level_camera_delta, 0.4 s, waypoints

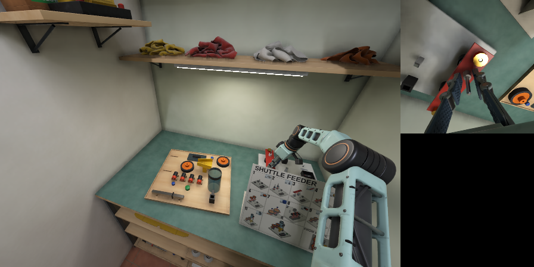R 430 647 620, -14 96 23, -86 0 -50, 27. Base. Camera 756, 0 56 83, 100 0 0

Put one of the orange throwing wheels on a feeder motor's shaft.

R487470518500500500500 B500500500
